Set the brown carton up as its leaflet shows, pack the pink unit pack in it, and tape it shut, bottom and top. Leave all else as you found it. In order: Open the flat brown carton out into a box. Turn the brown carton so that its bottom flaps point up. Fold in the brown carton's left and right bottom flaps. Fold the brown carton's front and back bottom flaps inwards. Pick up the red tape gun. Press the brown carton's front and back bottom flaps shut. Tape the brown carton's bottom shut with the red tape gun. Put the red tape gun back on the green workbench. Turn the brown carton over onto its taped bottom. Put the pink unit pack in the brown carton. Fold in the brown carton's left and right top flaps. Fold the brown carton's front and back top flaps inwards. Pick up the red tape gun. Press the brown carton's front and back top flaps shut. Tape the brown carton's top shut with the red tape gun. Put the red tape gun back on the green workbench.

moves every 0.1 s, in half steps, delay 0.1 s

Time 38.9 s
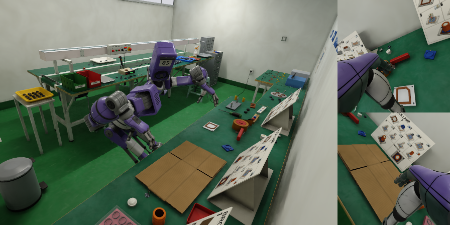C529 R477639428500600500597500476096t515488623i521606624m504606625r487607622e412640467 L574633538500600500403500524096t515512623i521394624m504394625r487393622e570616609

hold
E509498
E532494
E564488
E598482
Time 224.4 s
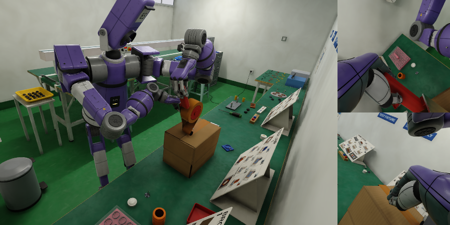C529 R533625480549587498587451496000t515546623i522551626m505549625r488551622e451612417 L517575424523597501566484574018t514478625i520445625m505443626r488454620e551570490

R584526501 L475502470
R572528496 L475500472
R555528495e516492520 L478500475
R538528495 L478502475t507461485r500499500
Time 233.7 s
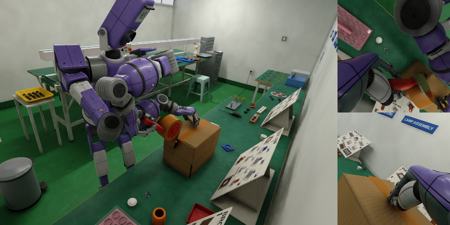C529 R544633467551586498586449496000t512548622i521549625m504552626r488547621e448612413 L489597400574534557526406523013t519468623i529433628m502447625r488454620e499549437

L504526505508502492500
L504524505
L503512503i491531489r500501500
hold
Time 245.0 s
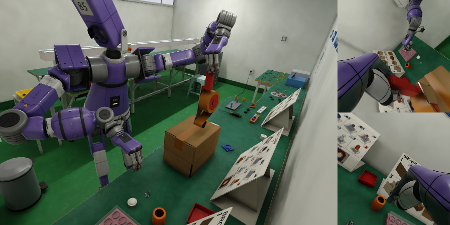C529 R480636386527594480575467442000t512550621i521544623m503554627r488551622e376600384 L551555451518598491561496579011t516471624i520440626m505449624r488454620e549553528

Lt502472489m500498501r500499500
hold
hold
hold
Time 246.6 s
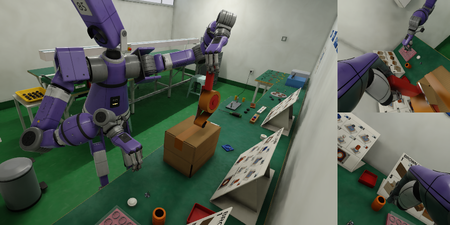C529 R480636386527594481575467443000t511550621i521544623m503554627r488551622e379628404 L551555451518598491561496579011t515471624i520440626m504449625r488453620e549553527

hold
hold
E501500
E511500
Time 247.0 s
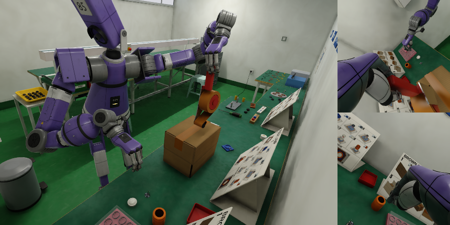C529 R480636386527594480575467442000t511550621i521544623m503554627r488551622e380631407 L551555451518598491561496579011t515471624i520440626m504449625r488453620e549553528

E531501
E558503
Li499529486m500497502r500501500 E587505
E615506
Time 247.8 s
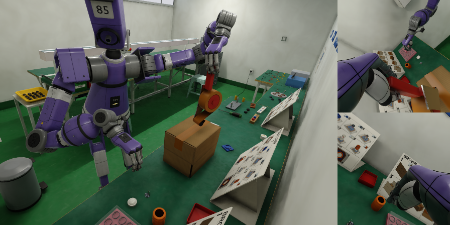C529 R480636386527594480575467442000t511550621i521544623m503554627r488551622e380631407 L551555451518598491561496579011t512470624i523441626m504446626r488454620e549553528

E669509
E661508
Lt508473490m500501500r500501500 E646508
E625506
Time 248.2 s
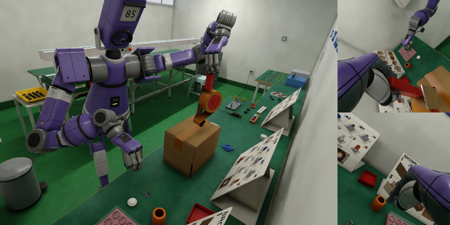C529 R480636386527594480575467442000t511550621i521544623m503554627r488551622e380631407 L551555451518598491561496579011t513470624i523441626m504447626r488453620e549553528

E599505
Lt508472489r500499500 E569503
hold
hold
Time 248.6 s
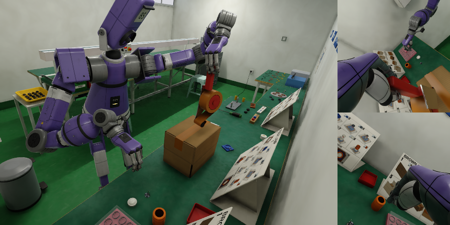C529 R480636386527594480575467442000t511550621i521544623m503554627r488551622e380631407 L551555451518598491561496579011t514470624i523441626m504447626r488454620e549553528

Lt508472489r500501500
hold
hold
Lr500499500
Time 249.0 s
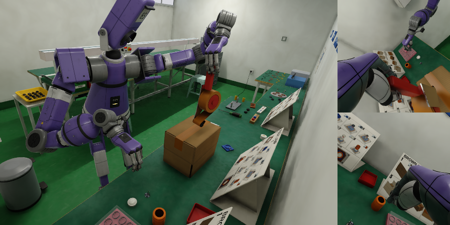C529 R480636386527594480575467442000t511550621i521544623m503554627r488551622e380631407 L551555451518598491561496579011t515471624i523441626m504447626r488454620e549553528

hold
L508498512498500501500
L531502545497500503500r500501500
L553506578493500506500
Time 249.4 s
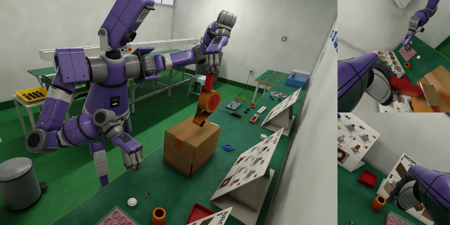C529 R480636385527594480575467442000t511550621i521544623m503554627r488551622e380631407 L552555453518598490562497579012t516471624i523441626m504448626r488453620e549553528

L563508592491502507500
L565508596492502508500i497529485r500499500
L563508592494500508500
L562508588493498506500
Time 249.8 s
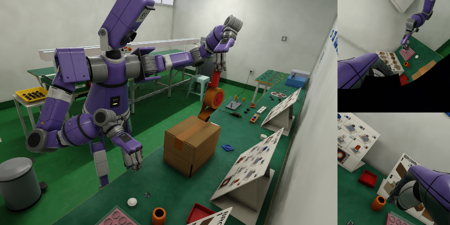C529 R480636386527594480575467443000t511550621i521544623m503554627r488551622e380631407 L565557472512598484562505578012t516471624i521440626m504448626r488454620e546559539

L559510583495494504500m500499500r500501500
L558510579497486503500
L555512570499478502500
L553512562500470500500i499529486r500499500
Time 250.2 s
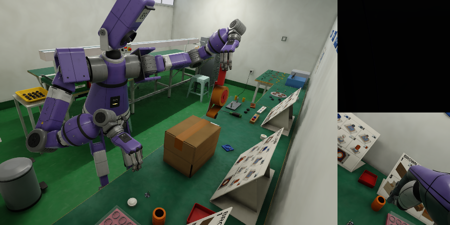C529 R480636386527594480575467442000t511550621i521544623m503554627r488551622e380631407 L578560489510598480556511582012t517471624i520440626m504448625r488454620e544563545

L549512555500464500500
L549512555502460499500
L548514553502462499500t504472489r500501500
L548514553500462500500
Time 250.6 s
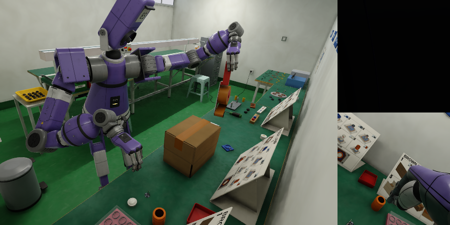C529 R480636386527594480575467442000t511550621i521544623m503554627r488551622e380631407 L589563502514598484533511594012t517471624i521440626m504447626r488453620e542565549

L548514551500462500500
L548514551501460498500r500499500
L545518548503462497500e494512514
L544526546503462497500e492516515
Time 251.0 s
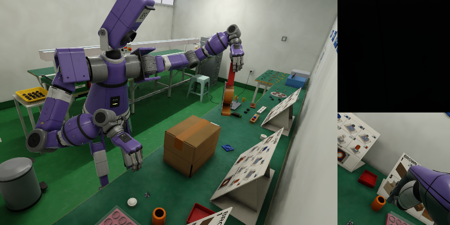C529 R480636386527594480575467442000t511550621i521544623m503554627r488551622e380631407 L599567513518598489505511599012t517471624i521440626m504447626r488454620e539566553

L541534540503462497500t504472489r500501500e489520520
L539542537505462496500e484522523
L537546535507462496500
L536548533507462496500r500499500
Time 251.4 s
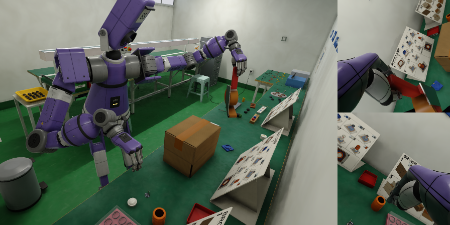C529 R480635386527594480575467442000t511550621i521544623m503554627r488551622e380631407 L608575522522598497478508597012t516471624i521440626m504447626r488454620e537570556

L536548533507462496500
L536548533507464496500
L536548533507464496500m500501500r500501500
L538548533507462496500
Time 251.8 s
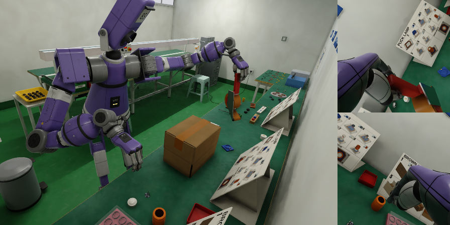C529 R480636386527594480575467442000t511550621i521544623m503554627r488551622e380631407 L616586530523597508453504588012t516471624i521440626m504447626r488453620e533574561

L538548533507462496500
L538548533507462496500t503472490r500499500
L536548533507462496500e501506502
L539548535507462496500e505504496
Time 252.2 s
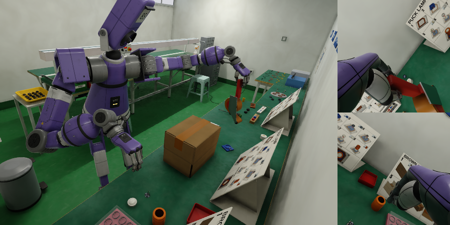C529 R480636386527594480575467442000t511550621i521544623m503554627r488551622e380631407 L624597537521596520430501572012t516471624i521440626m504447626r488454620e531574563

L538548533507462496500r500501500e509498493
L535542528507468496500e510494491
L519522515505482496500e507496494
L505504505t504472489r500499500e504500499
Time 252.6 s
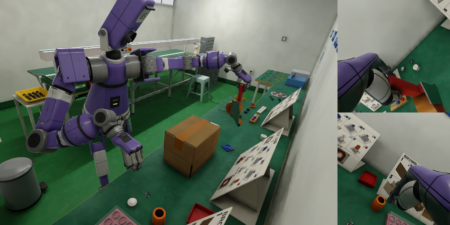C529 R480636386527594480575467442000t511550621i521544623m503554627r488551622e380631407 L631607544518594529415500553012t516471625i521440626m504447626r488454620e533574561

L498496501500498500500e502502499
hold
Lr500501500
hold
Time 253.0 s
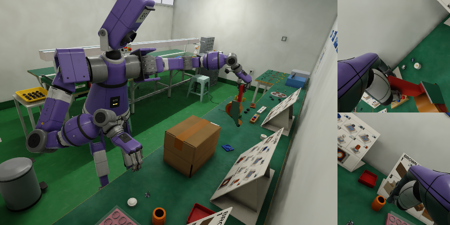C529 R480636386527594480575467442000t511550621i521544623m503554627r488551622e380631407 L631607545517594529414500552012t516471624i521440626m504447626r488453620e533575561

hold
Lt503472489r500499500
L498496501
hold
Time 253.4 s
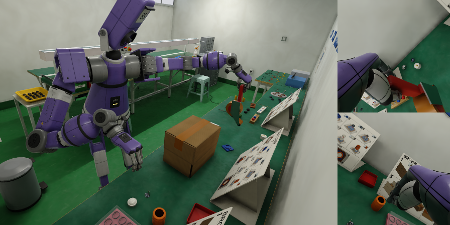C529 R480636386527594480575467442000t511550621i521544623m503554627r488551622e380631407 L632607545517594529414500552012t516471624i521440626m504447626r488454620e533575561

Lr500501500
hold
hold
L505508496509500495500r500499500
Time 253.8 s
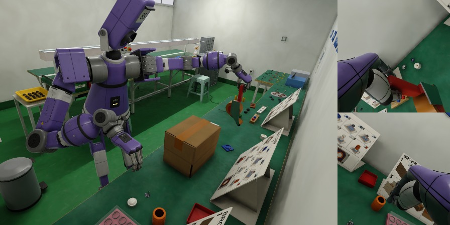C529 R480636386527594480575467442000t511550621i521544623m503554627r488551622e380631407 L631607545517594529414500552012t516471624i521440626m504447626r488454620e533575561

L510524491521500488500
L511534487527500484500
L507536488523502485500
L500534485516502491500r500501500
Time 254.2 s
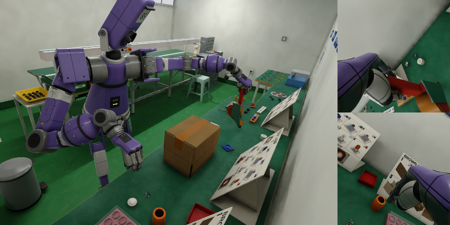C529 R480636386527594480575467442000t511550621i521544623m503554627r488551622e380631407 L634612543525587542414500552012t516471624i521440626m504447626r488453620e532575561

L493532481509500495500
L484530471505500496500
L475526463
L467524457502500499500r500499500
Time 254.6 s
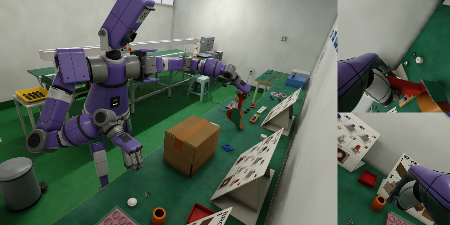C529 R480636386527594480575467442000t511550621i521544623m503554627r488551622e380631407 L632619539529584547415500552012t516471624i521440626m504447626r488454620e532575562

L464524454502500499500
L463528450504500499500e501506502
L463532450t501472489m500499500r500501500e504506499
L466536452502500501500e507504494
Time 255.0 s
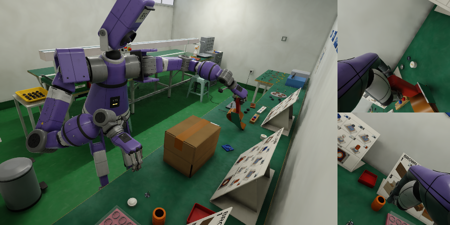C529 R480636386527594480575467442000t511550621i521544623m503554627r488551622e380631407 L624624529530582548415501552012t517471625i521441626m504448625r488453620e530575563

L469540455502500501500
L469544457504500501500t501471489r500499500
L471548463
L473552462502500501500
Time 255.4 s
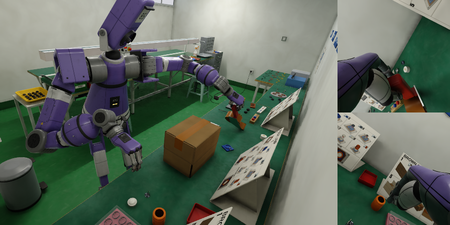C529 R479636386527594480575467442000t511550621i521544623m503554627r488551622e380631407 L617631519531581550415501552012t517472625i520441626m504448625r488454620e532576562

L474556466r500501500
L477558469502500501500
L479558471502500501500
L480558472504500501500t498470489m500497502r500499500
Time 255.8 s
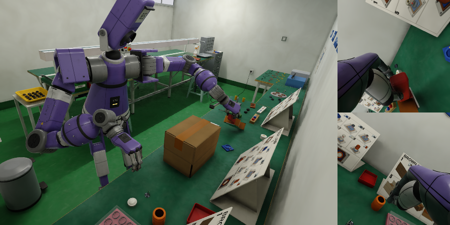C529 R480636386527594480575467442000t511550621i521544623m503554627r488551622e380631407 L612642510532580551415500552012t519472625i521441626m504449624r488454620e536575558

R500500500 L483556476
L484556480502498501500
L487554483502498499500t495470489r500501500
L489550484
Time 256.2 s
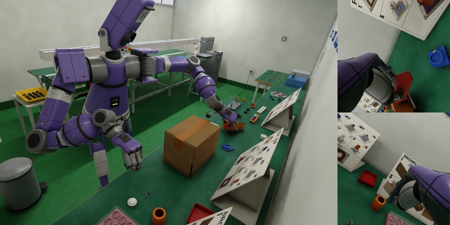C529 R480636386527594480575467442000t511550621i521544623m503554627r488551622e380631407 L607653505532579553414500552012t520473625i521442626m504450623r488453620e541574550

L490548488501500502500
L489550491t499466486i499520491m500504497r500499500
L491552490510498491500
L492552492516496483500
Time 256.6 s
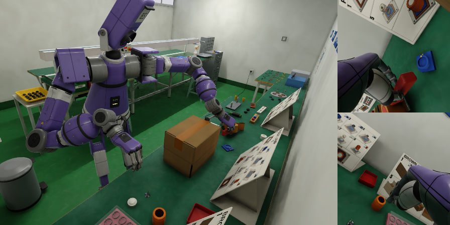C529 R480636386527594480575467443000t511550621i521544623m503554627r488551622e380631407 L605661501526585547416497554010t520472625i520440626m504453621r488454620e544574546

L493554498e526524439
R501502498 L501500496502502501500m500500501r500501500
hold
hold
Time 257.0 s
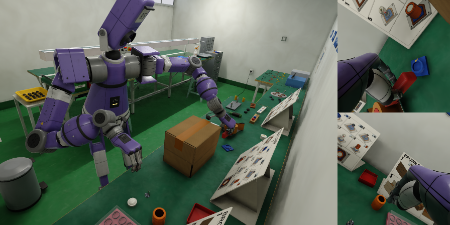C529 R480636386527594481575467442000t511550621i521544623m503554627r488551622e380631407 L605662499518591537417494556007t519469624i519438626m504456619r488454620e543574547

L501502504
L503496503508496485500t500470487i501525490r500499500
L504498505504498491500
L508504512496496495500
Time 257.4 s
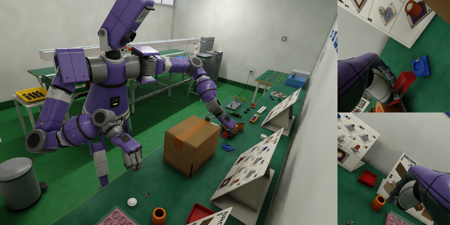C529 R479636386527594480575467442000t511550621i521544623m503554627r488551622e380631407 L605662499523587543416496554007t519469624i519438626m504456620r488454620e544575546

L516508520490494494500
L516510520487494497500m500498501r500501500
L512512520487496499500
L508518514490496501500
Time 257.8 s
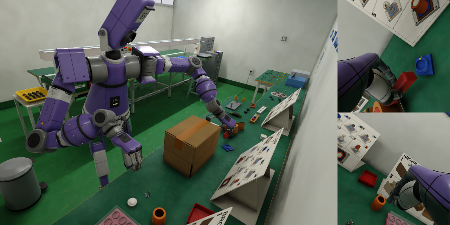C529 R480636386527594480575467442000t511550621i521544623m503554627r488551622e380631407 L607664502524590537414501552007t519469624i519438626m504456620r488454620e543575547

L507524509492498502500
L503526503493500504500r500499500
L504526505493500506500
L502526508493498506500
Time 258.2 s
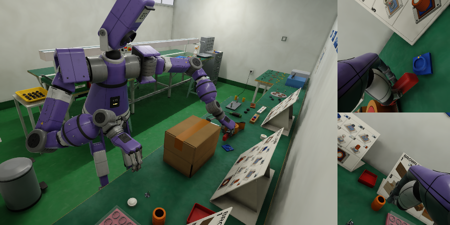C529 R480636386527594480575467442000t511550621i521544623m503554627r488551622e380631407 L608669503522592532414503551007t519469624i519438627m505456618r488454620e543575547

L502526506493498504500t500471488m500496504r500501500
L501518504
hold
Lt501472488i500527489r500499500
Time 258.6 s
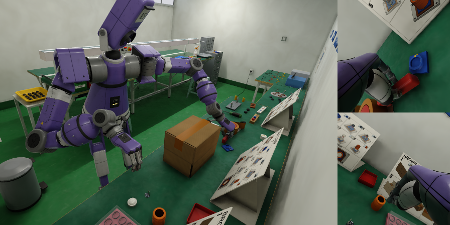C529 R479636386527594480575467442000t511550621i521544623m503554627r488551622e380631407 L608673503520593530414503551006t518468624i519437627m505457617r488454620e544576545

Lm499494506r500498501
L502506506497500503500t501477491i499522492m500495505
L503504503t499491498i497509498m500498502r500501500
L505502505497502503500t499500500i497499500m500499500r500501499
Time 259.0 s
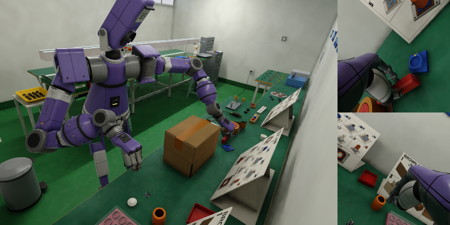C529 R479636386527594480575467442000t511550621i521544623m503554627r488551622e380631407 L608673504519594529414503550005t519468624i523437627m505458617r488452621e544576545

L504500505497500503500t499501500i498499500m500498500r500500499
L504498505497500503500t499501500i499498500m500496501r500498500
L503498503496500501500t500502499i499498499m500495501r500497500
L502496501496500501500t500505500i499495499m500491504r500493500
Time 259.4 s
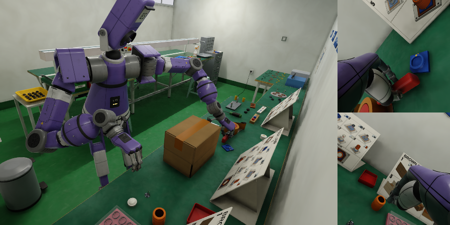C529 R480636386527594480575467442000t511550621i521544623m503554627r488551622e380631407 L608672504518595527414502551009t518470624i520434627m505458616r488452620e544576546

Lt498509500i500492498m499476507r499481502
Lt498512501i501490499m499469508r500477502
Lt498515500i501488499m499462506r500477501
Lt499510500m499468504
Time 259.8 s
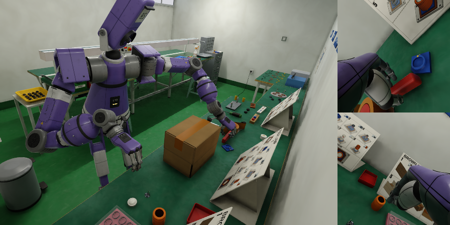C529 R479636386527594480575467442000t511550621i521544623m503554627r488551622e380631407 L608672504518595526414503550037t516481624i520425626m504434622r488431622e543575547

Lt499505500m500485501r500490500
Lm500502500
L500480500499500502500m500508500r500497500
L500442500495500504500m500506500
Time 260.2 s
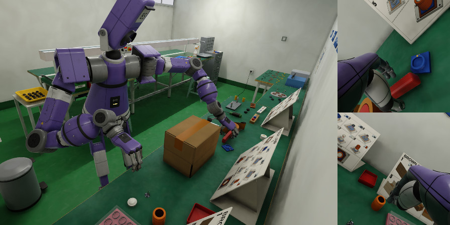C529 R480636386527594480575467442000t511550621i521544623m503554627r488551622e380631407 L608672504518595526414502551058t515489624i521418625m504414625r488418622e543576546

Rt506516492i499493497m501491496r500504501 L495414504491502505500t500505500i500494500m500497500r500494500
Rt504489504i501518505m500513502r499517504 L484408509490504503500t500511500i500489500m500490500r500488500
Rt503455506i503542506m500536502r499540504 L471422514488504501500t500515500i500487500m500485500r500485500e448490567
Rt502446505i501557501m499546500r500548498 L452438522485508498500t500515500i500484500m500483501r500487499
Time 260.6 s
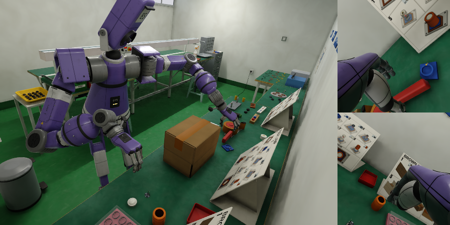C529 R480636386527594480575467442000t511549621i521551625m503560628r487563625e380631407 L606655505516597519415504552071t515496624i521410625m504410625r488409622e537572557

Rt503453500m501533498r501536495 L433452529481510497500t500513499i500487499m500487501r500488500
Rt501473496i498521495m501517497r501517496 L421460537480512495500m500492500r500491500
Rt501487497m501509498r500506498 L413466539477514494500i500498499
Rm500505498 L410470540477516494500e393480562
